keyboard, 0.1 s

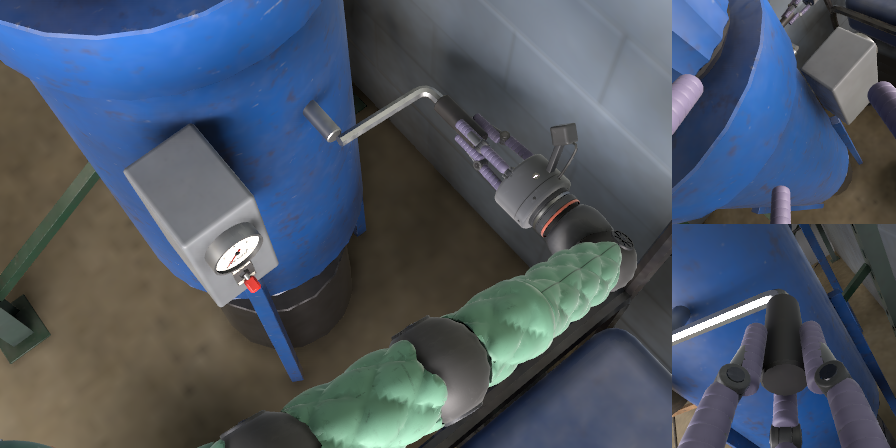R 101 1053 577, -62 4 79, 79 0 62, 25. L -474 651 470, 86 50 14, 16 0 -99, 102. Camera 2130, -7 92 39, 100 7 0

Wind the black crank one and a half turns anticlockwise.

R> a6 r22 s5 x11
